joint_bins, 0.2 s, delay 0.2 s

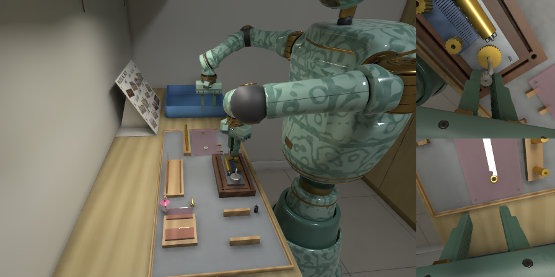R joints 102 70 -110 119 110 -90 -14, 398 -334 137, 0 0 -100, 100 0 0, 37. L joints 88 -4 -110 97 104 -86 -11, 326 -78 62, -1 1 -100, 64 -77 -1, 15. Torso joints 340. Base. Camera 528 703 570, -11 -86 -49, -99 11 3

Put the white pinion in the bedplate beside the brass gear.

128 128 128 128 128 128 128 85 126 128 127 127 126 129 127 15 128 128 128 128
